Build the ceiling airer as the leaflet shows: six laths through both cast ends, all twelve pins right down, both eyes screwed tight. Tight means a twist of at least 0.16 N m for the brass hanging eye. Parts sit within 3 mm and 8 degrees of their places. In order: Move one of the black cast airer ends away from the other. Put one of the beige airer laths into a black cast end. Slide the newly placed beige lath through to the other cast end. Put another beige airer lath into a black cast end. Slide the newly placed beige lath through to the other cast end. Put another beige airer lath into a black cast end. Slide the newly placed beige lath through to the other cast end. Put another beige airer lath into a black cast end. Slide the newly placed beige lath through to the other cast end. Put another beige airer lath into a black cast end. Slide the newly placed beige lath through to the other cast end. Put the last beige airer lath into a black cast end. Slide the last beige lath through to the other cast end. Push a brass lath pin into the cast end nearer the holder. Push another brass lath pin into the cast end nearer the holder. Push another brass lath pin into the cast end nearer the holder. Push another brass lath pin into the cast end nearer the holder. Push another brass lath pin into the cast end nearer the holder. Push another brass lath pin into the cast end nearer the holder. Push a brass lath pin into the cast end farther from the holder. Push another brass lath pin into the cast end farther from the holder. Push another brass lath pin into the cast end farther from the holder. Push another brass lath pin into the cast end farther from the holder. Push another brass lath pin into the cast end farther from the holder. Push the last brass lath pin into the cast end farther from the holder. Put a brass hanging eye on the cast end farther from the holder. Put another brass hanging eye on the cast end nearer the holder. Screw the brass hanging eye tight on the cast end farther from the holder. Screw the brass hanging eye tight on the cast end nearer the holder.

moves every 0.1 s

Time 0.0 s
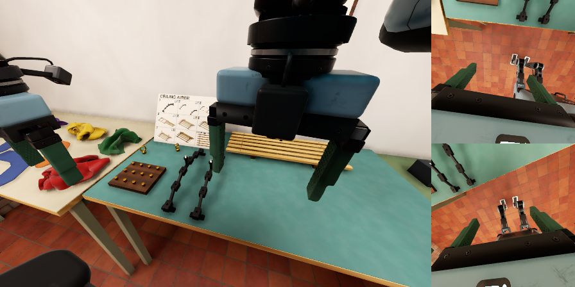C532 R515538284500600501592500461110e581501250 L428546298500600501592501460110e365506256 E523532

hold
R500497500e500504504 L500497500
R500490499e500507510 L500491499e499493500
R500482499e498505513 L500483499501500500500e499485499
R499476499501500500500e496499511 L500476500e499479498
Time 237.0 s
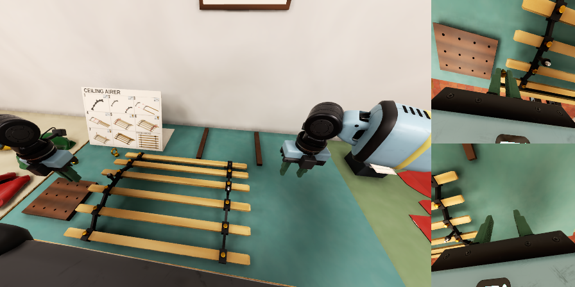C544 R564606319500600500599500487045e620544267 L380610319500600500599500486011e353547245 E508544

L549483513
L550486513e509504532
L551490513
L552496513500500500500
L552504513
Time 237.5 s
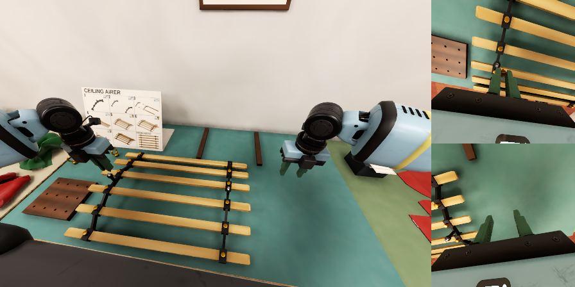C544 R564606319500600500599500487045e619544267 L408606326500600500599500486011e359550263 E508544

L552508514
L551509514e524506539
L551509513
L551509513500500500500
L552509513
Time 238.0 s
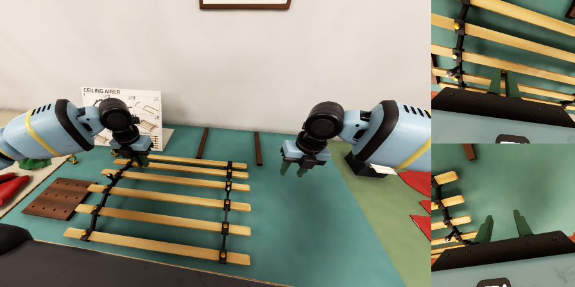C544 R564606318500600500599500487045e620544267 L436610333500600500599500486011e373554284 E508544

L551510514
L552510514
L551510513e539505528
L552509513
L551509514
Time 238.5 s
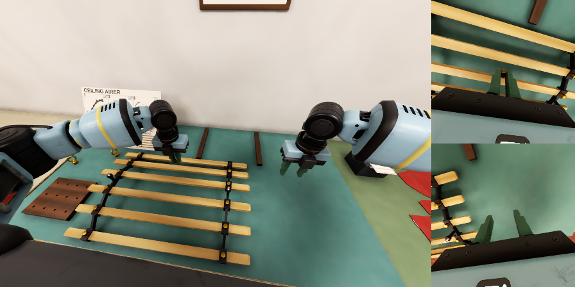C544 R564606319500600500599500487045e620544267 L464615340500600500599500486011e394558300 E508544

L552510513
L551509513500500500500
L551509513
L551510514e551502512
L552510514e554501508
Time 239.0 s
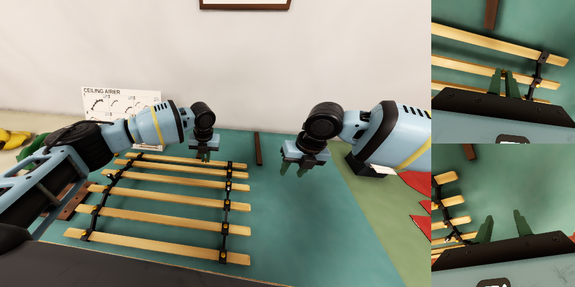C544 R564606318500600500599500487045e620544267 L492621347499600500599501486011e422562309 E508544

L551510514e556502504
L549510513
L544511512
L534511510501500499500
L522511507
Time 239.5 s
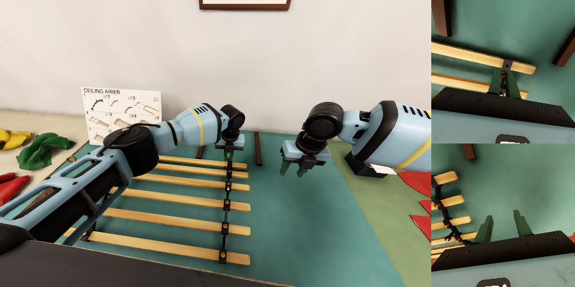C544 R564606318500600500599500487045e619544267 L515626353500600500599500487011e450564308 E508544

L510507504
hold
hold
hold
L499504499
